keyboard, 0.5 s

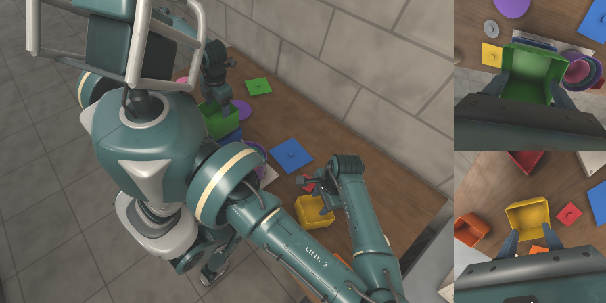R 263 704 290, 1 100 0, -17 0 99, 49. L -48 601 584, 0 100 1, 62 0 -78, 83. Base. Camera 811, -2 83 56, 100 2 0

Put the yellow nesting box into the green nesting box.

R> f38 L> d1 f77 z3
